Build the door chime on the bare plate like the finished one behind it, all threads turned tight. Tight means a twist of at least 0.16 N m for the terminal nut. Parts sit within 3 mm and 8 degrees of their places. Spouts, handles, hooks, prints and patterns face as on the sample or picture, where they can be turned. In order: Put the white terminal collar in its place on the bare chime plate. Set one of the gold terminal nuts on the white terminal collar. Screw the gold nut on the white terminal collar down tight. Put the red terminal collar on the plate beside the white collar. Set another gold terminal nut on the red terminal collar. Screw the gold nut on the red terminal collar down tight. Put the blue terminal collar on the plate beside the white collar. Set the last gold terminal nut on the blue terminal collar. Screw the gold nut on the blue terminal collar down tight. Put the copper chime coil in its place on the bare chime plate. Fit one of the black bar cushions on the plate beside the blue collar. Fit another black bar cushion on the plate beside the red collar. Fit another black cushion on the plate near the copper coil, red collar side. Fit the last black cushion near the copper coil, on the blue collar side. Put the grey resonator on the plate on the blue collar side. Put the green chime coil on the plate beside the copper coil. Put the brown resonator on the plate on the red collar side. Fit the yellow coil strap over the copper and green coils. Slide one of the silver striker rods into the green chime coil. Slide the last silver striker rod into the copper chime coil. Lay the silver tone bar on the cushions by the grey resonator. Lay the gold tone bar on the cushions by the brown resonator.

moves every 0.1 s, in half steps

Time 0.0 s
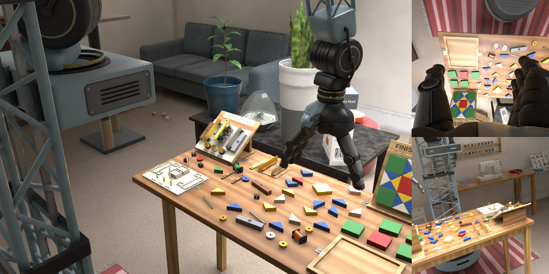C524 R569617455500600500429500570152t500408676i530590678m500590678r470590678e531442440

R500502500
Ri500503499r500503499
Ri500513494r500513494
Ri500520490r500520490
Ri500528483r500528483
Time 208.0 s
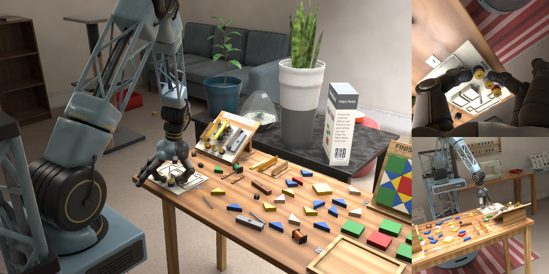C524 R464682552487599499401487490028t500473658i530612667m500524659r470611668e468518492

R501504498501446498500t500501500i500511492r500513490
R501504498499446497500t500501500i500508493
R498504499498446499500r500505496
R500504500498450499500i500503498
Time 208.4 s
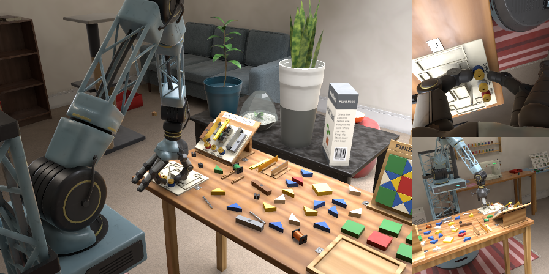C524 R464683551489599493414488450027t500474658i530623658m500524660r470624658e471520492

R503502499500454500500
R501502498500472500500
Rt500502500m500498500
Rt500505500m500495500
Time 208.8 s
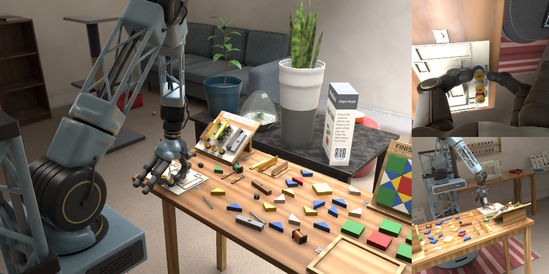C524 R465683551491599492424488436025t500474658i530625657m500523660r470624657e473521492

Rm500495500
Rt500499500m500495500
Rm500495500
Rt500499500m500499500
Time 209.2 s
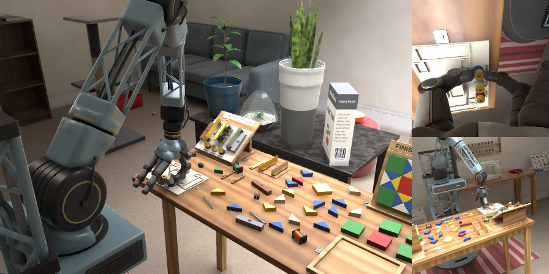C524 R465683551491599492424488436019t500475658i530625657m500518660r470624657e473521492

Rt500508496i500497503m500490494r500497503
Rt500515492i500493506m500480487r500493506
Rt500519489i500493506m500473481
Rt500518490i500492506m500474483r500492506
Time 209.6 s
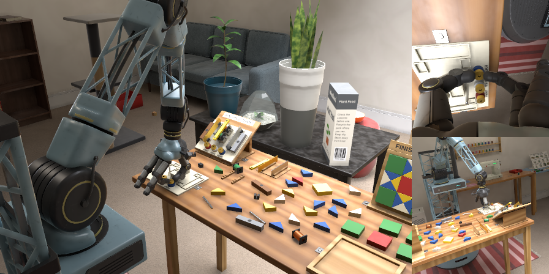C524 R465683551491599492424487436014t500478656i530618662m500516659r470618663e473521492

Rt500518491i500492506m500473483r500492506
R500502500i500492506r500492506
Ri500492505r500492505
Ri500492505r500492505
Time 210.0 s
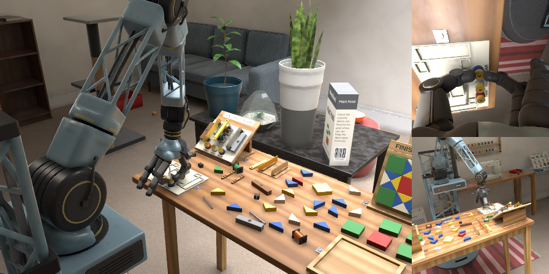C524 R465683551491599491424487436014t500479657i530608670m500516659r470608670e473521492

R500504500501506498500i500493504r500492505e484484491
R500504500501516498500i500492504m500472482r500492505e481482489
R500504500501526498500
R500504500502530501500i500494503r500497501
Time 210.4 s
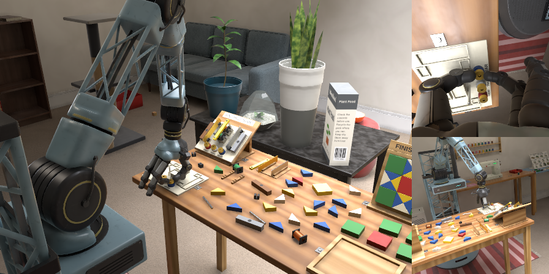C524 R465683551490599492419488443014t500479657i530600674m500516659r470600674e472520492

R500504500502526501500i500494503
R499504502501520498500
R500502500500492500500r500497501
R500502500500486500500
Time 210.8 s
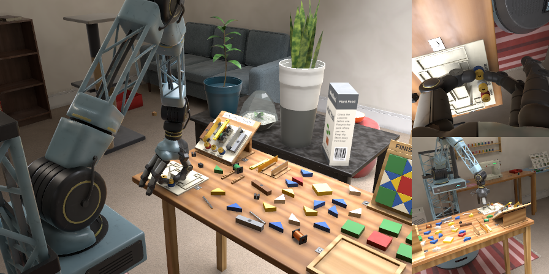C524 R465683551489599493415487448014t500479657i530595676m500516660r470598675e471520492

Rm500472481r500496502
hold
hold
Rt500509495m500484491r500500499
R500500500t500499500m500499500r500501499
